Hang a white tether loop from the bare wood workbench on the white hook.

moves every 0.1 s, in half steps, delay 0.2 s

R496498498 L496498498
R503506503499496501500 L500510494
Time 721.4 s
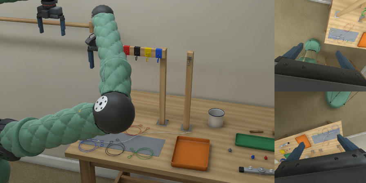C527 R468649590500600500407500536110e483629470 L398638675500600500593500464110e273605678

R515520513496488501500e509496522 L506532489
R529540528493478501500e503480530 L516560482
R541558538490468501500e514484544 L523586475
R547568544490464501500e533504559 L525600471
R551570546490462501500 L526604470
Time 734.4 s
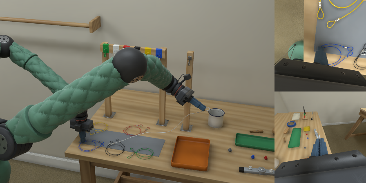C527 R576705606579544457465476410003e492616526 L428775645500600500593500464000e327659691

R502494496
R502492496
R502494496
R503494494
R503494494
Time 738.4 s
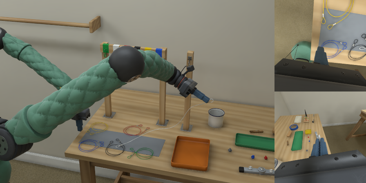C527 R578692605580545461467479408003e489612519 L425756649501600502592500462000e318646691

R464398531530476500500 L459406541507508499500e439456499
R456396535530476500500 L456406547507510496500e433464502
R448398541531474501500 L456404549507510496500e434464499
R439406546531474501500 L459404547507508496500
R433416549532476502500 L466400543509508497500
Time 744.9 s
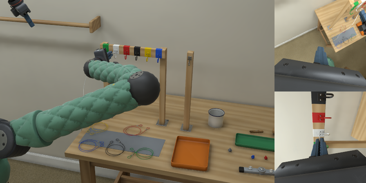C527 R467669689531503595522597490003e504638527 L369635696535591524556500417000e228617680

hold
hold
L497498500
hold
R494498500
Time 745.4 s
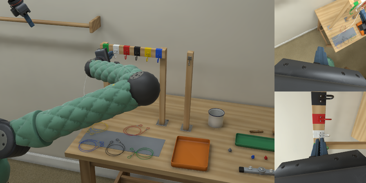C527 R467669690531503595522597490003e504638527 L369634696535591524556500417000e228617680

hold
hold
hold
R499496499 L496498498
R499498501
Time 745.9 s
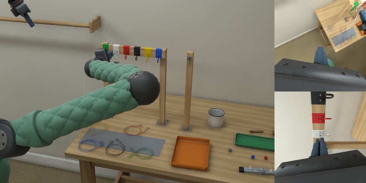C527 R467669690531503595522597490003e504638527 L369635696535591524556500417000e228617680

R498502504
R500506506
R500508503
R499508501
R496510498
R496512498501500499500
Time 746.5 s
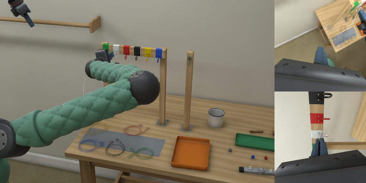C527 R468671691531503595522597490003e504639528 L369635696535591524556500417000e228617680

R497514497504498493500
R499512499509498486500
R499510499515498478500
R499510499518496472500
R499508499521496470500
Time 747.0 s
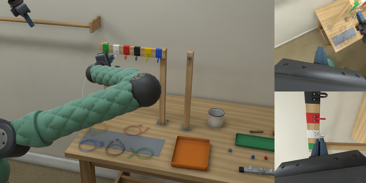C527 R468675691530499595527596493003e506642530 L369635696535591524556500417000e228617680

R499506499522494468500
R497506500522494465500
R499506501522494465500
R499506501522494465500
R500506500521492467500
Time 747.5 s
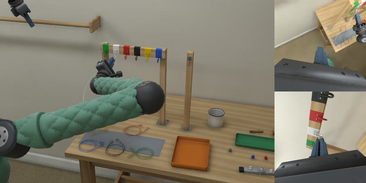C527 R468678691523475594551585510003e509651532 L369635696535591524556500417000e228617680

R500502500519492468500
R500502500519492471500
R500502500516494474500
R500502500512494478500
R499500499507496488500
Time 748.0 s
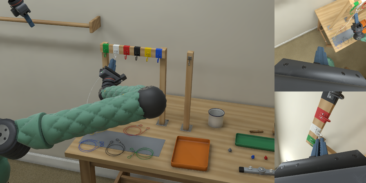C527 R469680692507454589572564527003e511657536 L369635696535591524556500417000e228617680

hold
R496496498501500499500
hold
R499496499500502500527
hold
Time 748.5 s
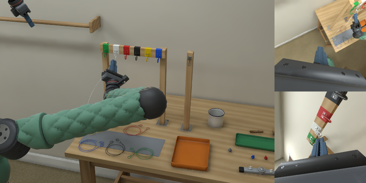C527 R469681692499448586577554533003e511658537 L369635696535591524556500417000e228617680

R496494498500500500500
R496496498
hold
hold
R497496497
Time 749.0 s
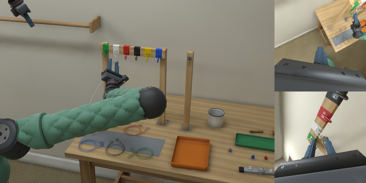C527 R469681692500448586577554533030e511658537 L369635696535591524556500417000e228617680

R498502489
R498508477
R500516462
R500520448
R501522431e510546441
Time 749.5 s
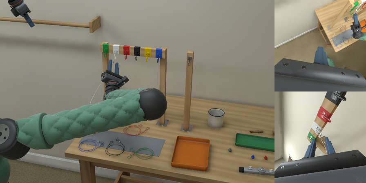C527 R469682690500449586577554533030e511659535 L369635696535591524556500417000e228617680

R504520417e508560421
R509510410e505570400
R511498410e498582387
R511492415e489594392
R513490420e481608392
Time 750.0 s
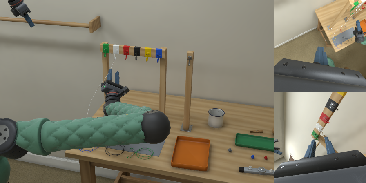C527 R470688672500449586577555533030e513673514 L369635696535591524556500417000e228617680

R511490430e478604406
R506492445e477584431
R503494465501502499500e486548461
hold
R497494497500500500500
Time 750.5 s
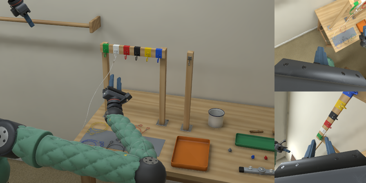C527 R474686654500449586577555533030e508701486 L369635696535591524556500417000e227618680

L494498500
hold
L496496496
hold
L497496497500500500540
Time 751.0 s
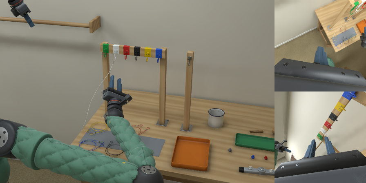C527 R474686652501448586577554532030e506705483 L369635696535591524556500417000e228618680

hold
hold
R497496497 L496498498
hold
hold
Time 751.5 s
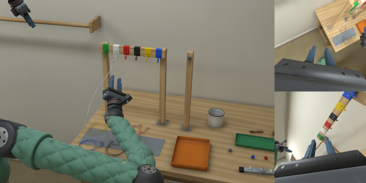C527 R474686652501448586577554532030e506704484 L369634696535591524556500417039e228618680

hold
hold
hold
hold
hold
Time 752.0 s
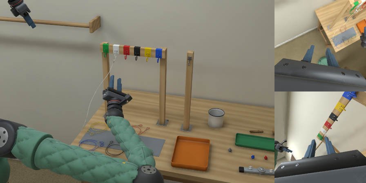C527 R474686652501448586577554532030e506704483 L369635696535591524556500417040e228618680

hold
hold
hold
hold
hold
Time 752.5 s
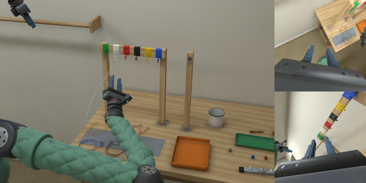C527 R474686652501448586577554532030e506704483 L369635696535591524556500417040e228618680

done
